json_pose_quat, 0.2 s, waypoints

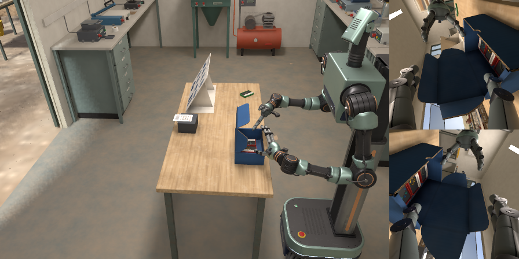R 453 -97 955, 49 87 -3, -23 16 96, 126, tips 0 -73 146, 12 74 147, -12 74 147. L 449 96 950, 51 -86 -5, 21 18 -96, 125, tips 0 68 148, 12 -74 146, -12 -75 146. Base. Camera 604 1485 1955, 11 -82 -56, -99 -11 -4
{"right": {"position": [0.453, -0.097, 0.955], "rotation": [0.267, 0.082, 0.714, 0.642], "gripper": 0.126, "thumb": [0.000, -0.073, 0.146], "index": [0.012, 0.074, 0.147], "middle": [-0.012, 0.074, 0.147]}, "left": {"position": [0.449, 0.096, 0.950], "rotation": [0.271, -0.096, 0.719, -0.633], "gripper": 0.125, "thumb": [0.000, 0.068, 0.148], "index": [0.012, -0.074, 0.146], "middle": [-0.012, -0.075, 0.146]}, "base": [0.000, 0.000, 0.000]}

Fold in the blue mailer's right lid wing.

{"right": {"position": [0.454, -0.100, 0.954], "rotation": [0.259, 0.090, 0.719, 0.638], "thumb": [0.000, -0.095, 0.134], "index": [0.012, 0.073, 0.147]}, "left": {"position": [0.451, 0.095, 0.945], "rotation": [0.267, -0.100, 0.719, -0.634], "gripper": 0.126, "thumb": [0.000, 0.082, 0.142], "index": [0.012, -0.075, 0.147], "middle": [-0.012, -0.074, 0.146]}}
